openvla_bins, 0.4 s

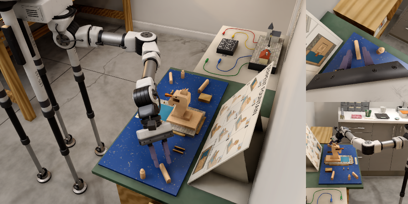R 32 198 913, 27 96 0, -94 26 -23, 31. Base. Camera 807, -5 -75 -66

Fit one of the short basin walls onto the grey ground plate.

130 135 129 128 128 128 72 128 128 128
